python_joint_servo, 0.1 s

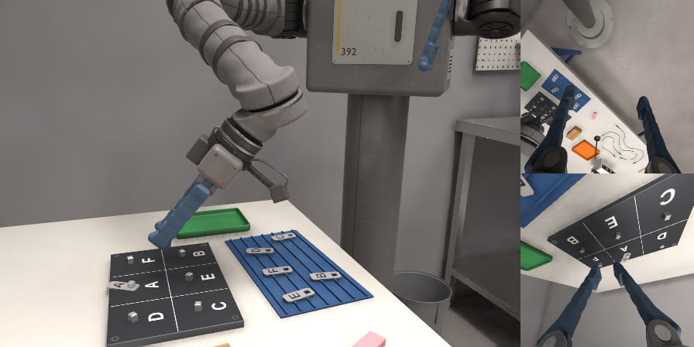R joints 93 7 -122 72 -140 104 -80, 650 -157 871, 28 -56 -78, 89 45 0, 25. L joints 118 54 -97 123 -106 115 -156, 400 221 1108, 0 0 -100, 11 99 0, 124. Camera 1123 240 1128, -86 -44 -27, -45 89 0
right.servo_j([1.620, 0.125, -2.121, 1.252, -2.450, 1.816, -1.397])
right.gripper.move(0.025)
left.servo_j([2.055, 0.947, -1.702, 2.153, -1.854, 2.004, -2.719])
left.gripper.move(0.124)

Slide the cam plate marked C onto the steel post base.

right.servo_j([1.660, 0.176, -2.094, 1.524, -2.484, 1.855, -1.309])
left.servo_j([2.055, 0.946, -1.702, 2.153, -1.855, 2.005, -2.718])
